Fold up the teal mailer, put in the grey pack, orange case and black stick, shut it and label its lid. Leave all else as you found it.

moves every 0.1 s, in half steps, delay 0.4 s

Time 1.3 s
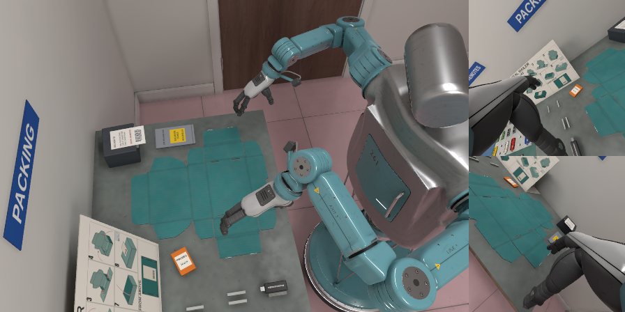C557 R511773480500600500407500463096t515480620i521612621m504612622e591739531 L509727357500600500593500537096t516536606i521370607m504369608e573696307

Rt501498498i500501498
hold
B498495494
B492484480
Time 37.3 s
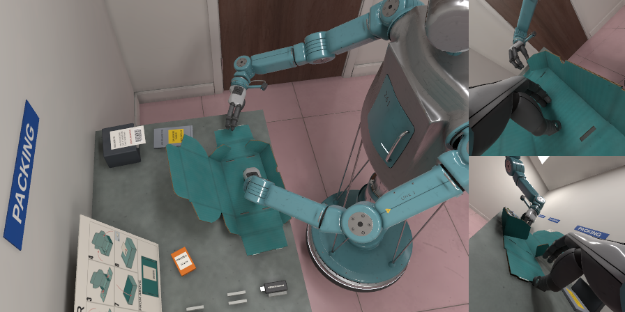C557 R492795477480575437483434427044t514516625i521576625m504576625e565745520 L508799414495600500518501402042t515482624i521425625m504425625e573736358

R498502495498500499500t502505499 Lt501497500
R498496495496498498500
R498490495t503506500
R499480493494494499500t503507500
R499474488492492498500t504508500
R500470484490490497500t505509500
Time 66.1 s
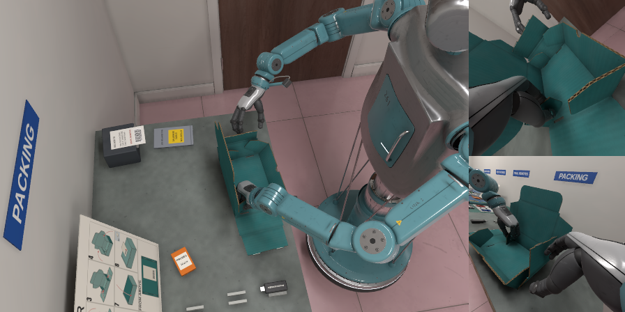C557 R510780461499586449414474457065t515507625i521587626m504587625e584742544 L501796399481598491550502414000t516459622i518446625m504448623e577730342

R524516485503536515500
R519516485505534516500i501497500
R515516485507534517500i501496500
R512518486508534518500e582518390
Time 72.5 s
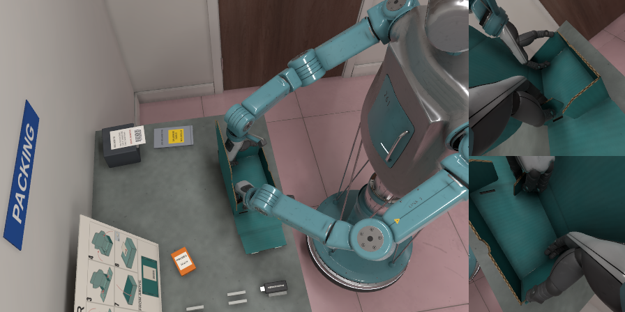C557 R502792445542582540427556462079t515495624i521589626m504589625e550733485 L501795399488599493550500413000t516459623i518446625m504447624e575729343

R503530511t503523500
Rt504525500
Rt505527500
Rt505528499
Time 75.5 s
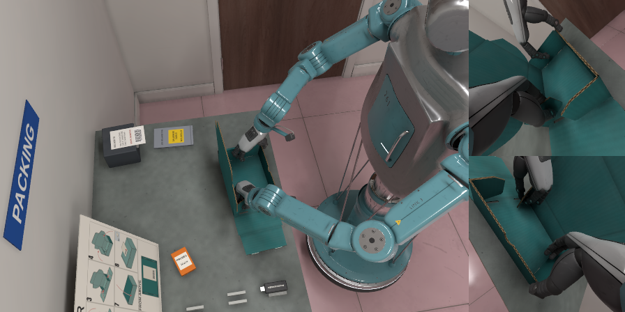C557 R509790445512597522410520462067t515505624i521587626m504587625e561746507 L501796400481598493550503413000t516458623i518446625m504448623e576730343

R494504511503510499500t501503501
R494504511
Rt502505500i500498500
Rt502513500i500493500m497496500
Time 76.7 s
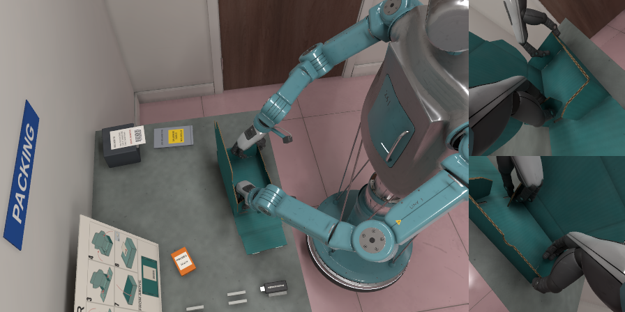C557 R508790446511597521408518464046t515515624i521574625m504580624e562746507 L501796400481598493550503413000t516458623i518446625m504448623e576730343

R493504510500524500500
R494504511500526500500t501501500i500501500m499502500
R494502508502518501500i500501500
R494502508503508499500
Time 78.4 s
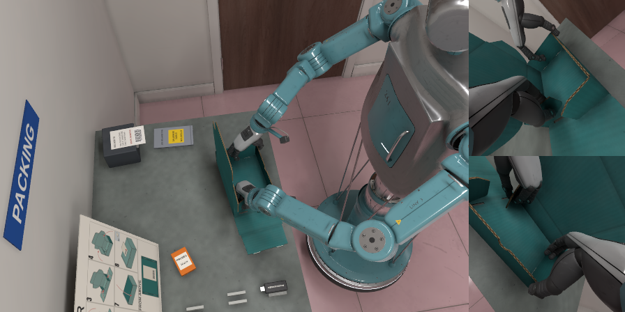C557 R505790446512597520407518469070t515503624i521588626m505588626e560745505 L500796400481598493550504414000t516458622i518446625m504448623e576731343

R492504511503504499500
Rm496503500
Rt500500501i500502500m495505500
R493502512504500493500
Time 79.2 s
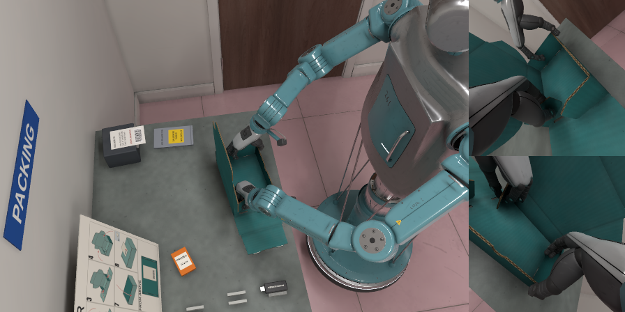C557 R505789446515597519405520476072t515503625i521590626m506591625e560745504 L500796400481598493550504413000t516458622i518446625m504448623e576731343

R485504515514490469500
R483506514513488471500m494500500
R483508516512488473500m494500500
R476508515511486479500
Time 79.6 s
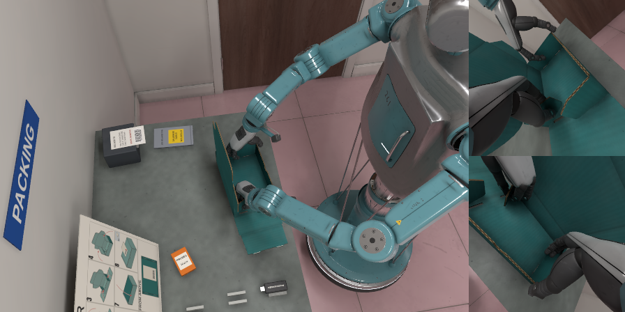C557 R505787446531591526412538470073t515503624i521590626m505593625e555741498 L500796400481598493550504413000t516458622i518446625m504448623e576731343

R471510512508482489500m495501501
R475510514506488497500
R484508512505496498500
hold
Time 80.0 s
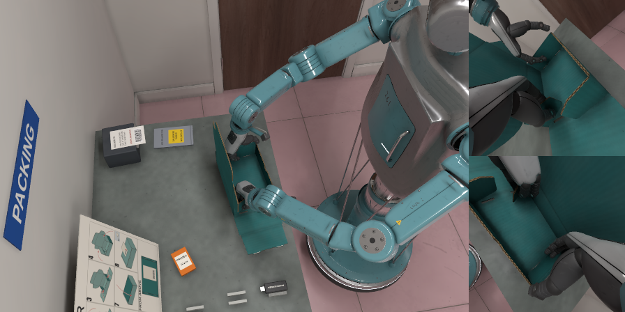C557 R503787446543583536425555463071t515503624i521590626m504590624e550734490 L501796400481598493550504413000t516458622i518446625m504448623e576731343

Rm495505501
hold
R487510511508496493500m495506501
R483516511512488486500m496507501
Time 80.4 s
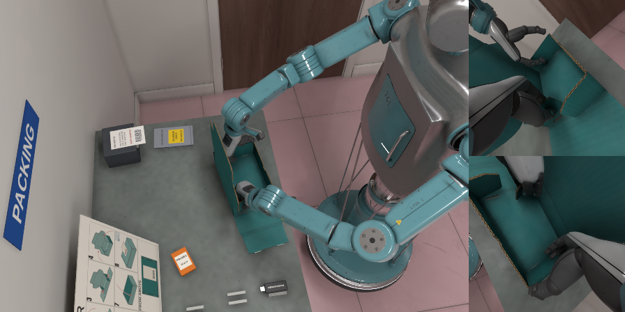C557 R501787446542581540429557459071t515503624i521590626m504588625e548731487 L501796400481598493550504413000t516458622i518446625m504448623e576731343

R484514512511488488500
Rm496506500
R491508513505500498500
Rm496505500
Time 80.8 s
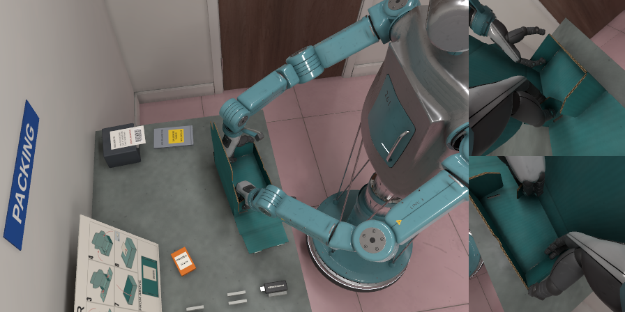C557 R499788446544577546435563457072t515503624i521590626m503590626e547728482 L500796400481598493550504413000t516458622i518446625m504448623e576731343

Rm496505500
hold
R493512512503504504500
R492520511500506509500
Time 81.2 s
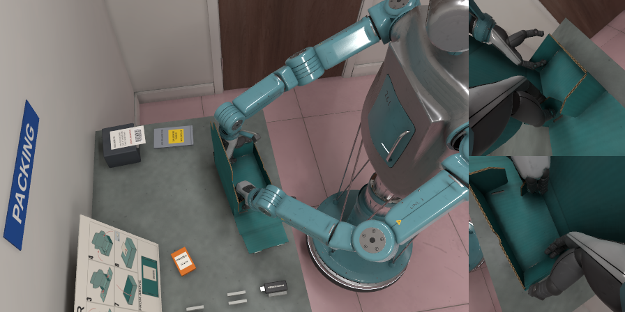C557 R499788446545576547437564456072t515503624i521590626m504591625e547726479 L501796400481598493550504413000t516458622i518446625m504448623e576731343

R491524513496506512500
R491524513496504512500m497503500
R492526511495506513500
R493530512493506517500t501503501m497502501
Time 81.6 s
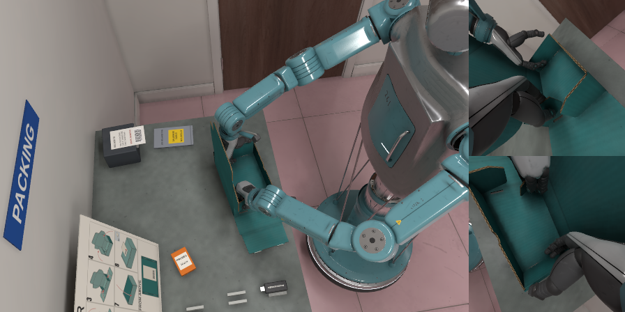C557 R499790446543578546435562456073t515503624i521590626m504593625e547727480 L500796400481598493550504413000t516458622i518446625m504448623e576731343

R495530513495504513500t502504501i500501500m498502500 L505532496
Rt504513502i500496500m500498500
R498526512
hold
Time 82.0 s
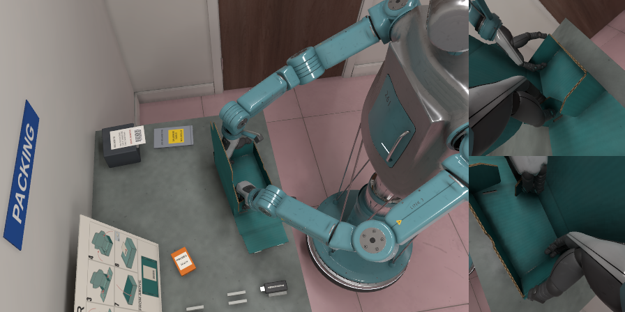C557 R498792446536584540428552454081t510495623i521590626m504592626e549732486 L501796400481598493550504413000t516458622i518446625m504448623e576731343

hold
Rt508515502m498498500
Rt508516502i500498500
R501514507503492499500t508517502m497497500
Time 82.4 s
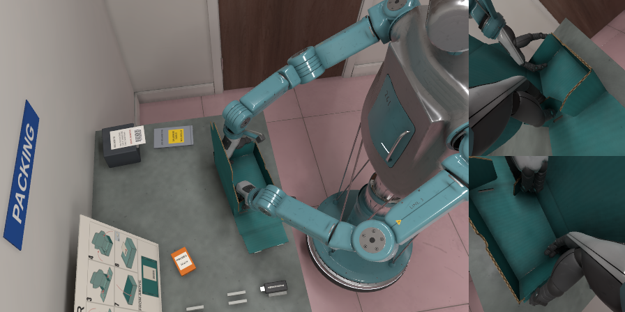C557 R497793447535585540428551454079t507495623i521587626m506592625e549733488 L500796400481598493550504413000t516458622i518446625m504448623e576731343

R503512506506478497500t508517502i500497500
R507508504506468497500t508517501i500497500m497495501
R508504502505466496500m498494501
R508496502506468494500t505507500i500501500m499496500
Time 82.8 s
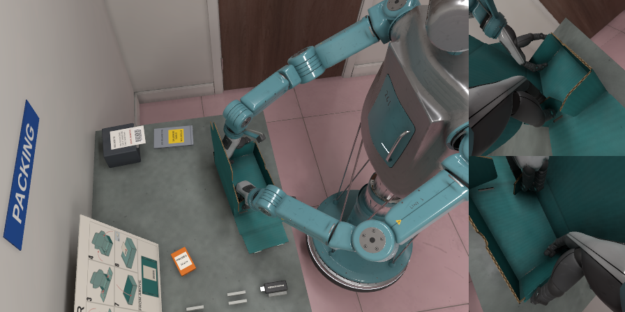C557 R497793447533585541429551451074t507499623i521585626m507592624e550734489 L500796400481598493550504414000t516458622i518446625m504448623e576731343

R509488500506472494500i499500500m500497500
R510476498505484496500t503503500i500498500m500495500
R512470499503498499500t502501500
R513476500498512504500t501497500i500504500m499500500
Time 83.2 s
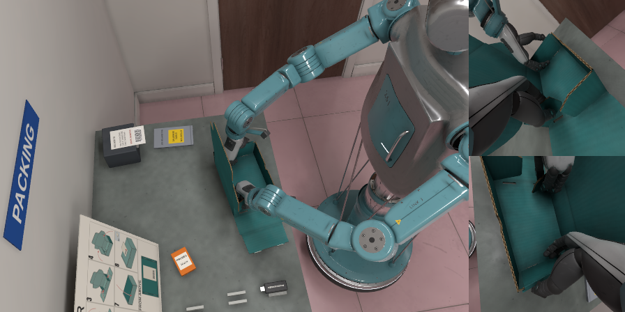C557 R499793448525583550444555438060t512511624i521583626m504589625e549733489 L500796400481598493550503414000t516458622i518446625m504448623e576731343

R517488502492526507500t500494500i500506500m500501500e508514536
R517494502490532510500t500490500i500508500m500506500
R511500501491524509500m500505500
R503502499m500504500
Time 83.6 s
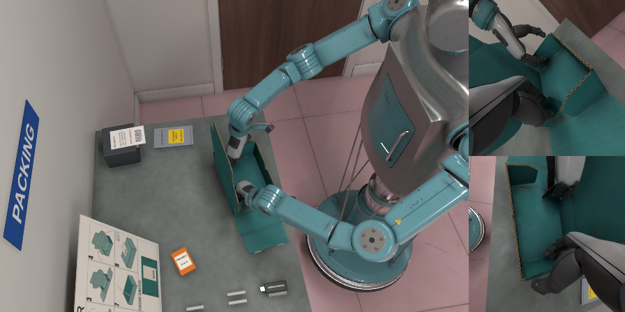C557 R502787448523582552447555436057t515512624i521582626m504586625e549734492 L500796400481598493550504414000t516458622i518446625m504448623e576731343

hold
Rm499501500
L496502498500500500500
hold
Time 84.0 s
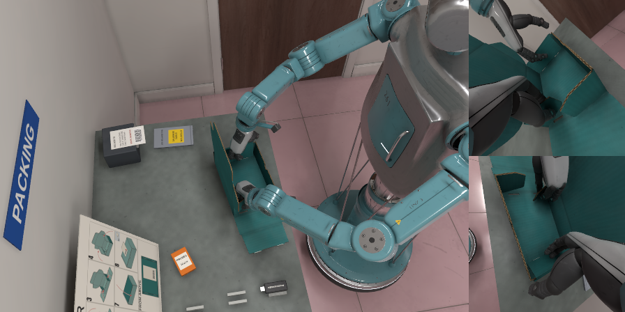C557 R505786448525587543434548443072t515503624i521590626m504592625e552737498 L500796400481598493550503414000t516458622i518446625m504448623e576731343

hold
Rm499500500
Ri500501500
R502502501499504502500m500498500 L504516497498500499500
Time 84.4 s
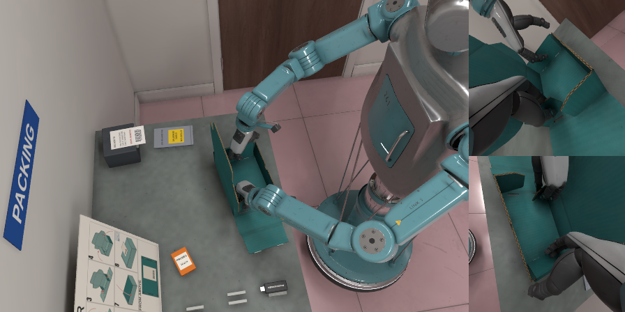C557 R505786448526586543434548443073t515502624i521590626m504592625e551737498 L500796400481598493550504413000t517458623i518446625m504448623e576731342

R505502503497510505500 L510530494497500496500
R510502503494516511500 L513538493496500495500
R509506500490522515500m499497500
R507510499487526520500 L510536494
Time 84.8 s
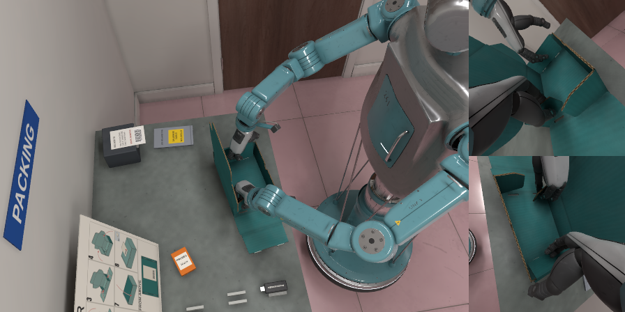C557 R505786448526587543433548443074t515502624i521591626m504593625e552737499 L500796400481598493550504414000t517458623i518446625m504448623e576731343

R505510498485524524500m499497500
R503510499484520525500
R498512499485514528500m499497500
R496512498489508524500
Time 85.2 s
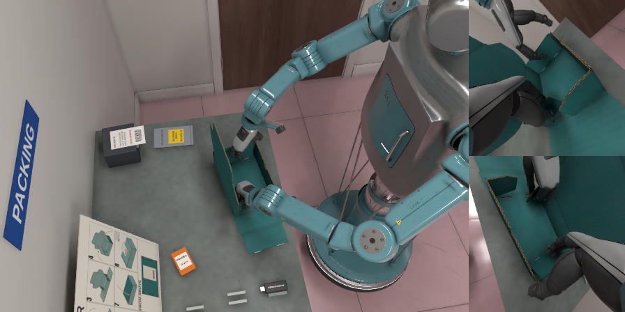C557 R507787448521592532421536451074t515502624i521591626m504592625e556741504 L501796400481598493550503413000t516458622i518446625m504448623e577731343

R496508500495504513500
R496504500498502504500m499501500
Rm499502500
Rm499503500
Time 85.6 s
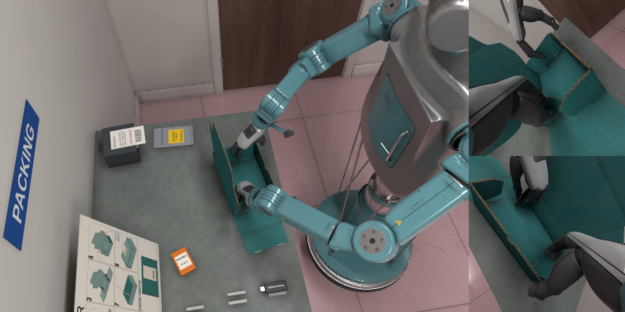C557 R507789447506598520411514457072t515502624i521591626m504588625e563747510 L501796400480598493550503413000t516458622i518446625m504448623e577731343

R491502500
R483502498500502500500m499503500
R478502495500506500500m499503500
R477504497500510500500m499503500
R478504502501518498500
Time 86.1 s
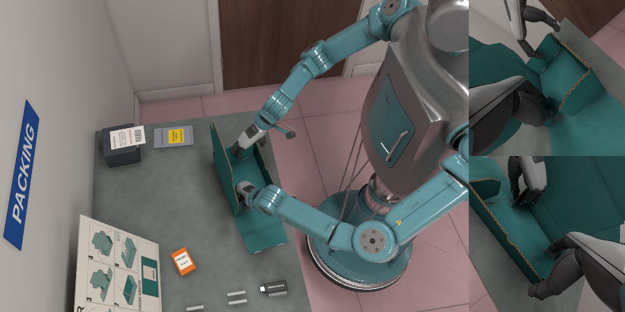C557 R507789447504598519410512457072t515502624i521591626m504589625e563747510 L501796400480598493550503413000t516458622i518446625m504448623e577731343

R484504509501528498500m499503501
R487502511502528496500t500503501m499503501
Rt501504501m498503501
hold
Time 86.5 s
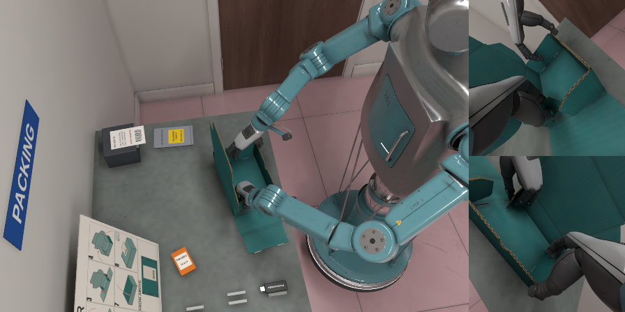C557 R504789446505598519408512462075t515500624i521591626m504590625e562747507 L501796400480598493550503413000t516458622i518446625m504448623e577731343

Rt502505500
Rt502505500
R492506507502502501500t502505500
R494506503503492499500t502505501m496502500
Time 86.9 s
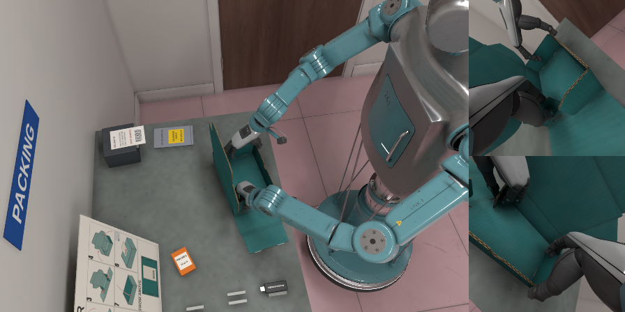C557 R503789446509598518405514474076t514500624i521591626m507591625e562747505 L501797399480598493550504413000t516458622i518446625m504448623e577731343

R496506500503480499500m495502500
R497506496501474498500t502505501m495502500
R499506493501474498500
R501504489501472498500
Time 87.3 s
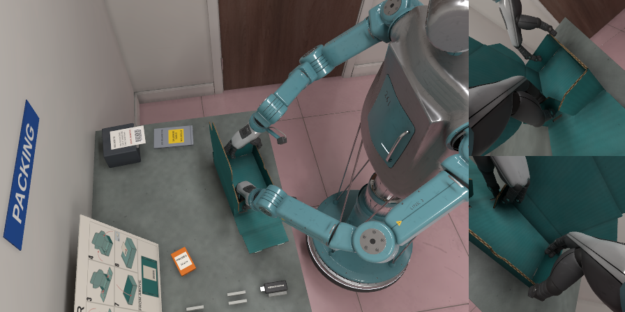C557 R503789446508598518405513472074t514502624i521591626m506591626e562747505 L501797399480598493550503413000t516458622i518446625m504448623e577731343

R501504489501474498500
R499502493501484498500t499503500
R497502496m502499500
Rt499502500m503498500
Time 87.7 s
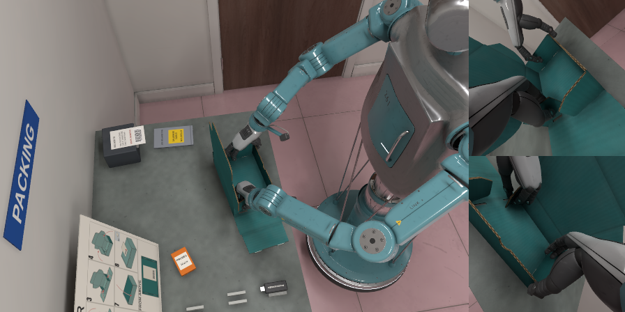C557 R503790445505598521412514455072t517504625i521591626m501592626e561746507 L501797400481598493550503413000t516458622i518446625m504448623e577731343

hold
hold
hold
R494502503501510498500t499501499
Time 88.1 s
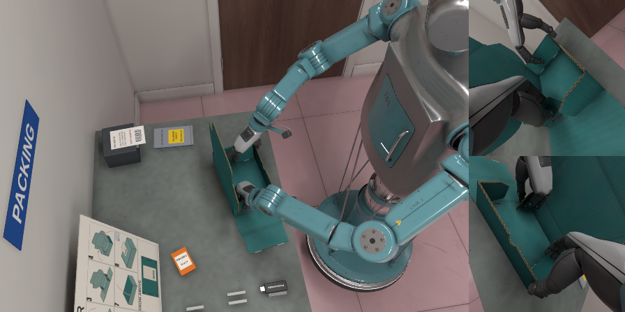C557 R504790444504598522417515447072t516504625i521591626m502592626e561745508 L501797400481598493550503414000t516458622i518446625m504448623e577731343

R489502508501522498500t499500499
R488502509501528498500
R489502512501530498500
R489500512500530500500t499501500
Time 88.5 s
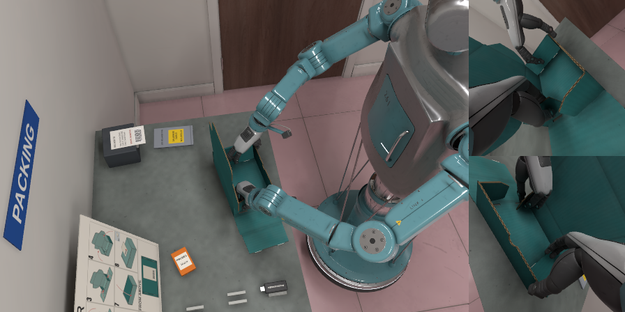C557 R504790445505598521415515449072t516504625i521591626m504591626e561746507 L501797400481598493550503414000t516458622i518446625m504448623e577731343

R491500513500528500500e497498494
R493500510500518500500m498499499
hold
hold
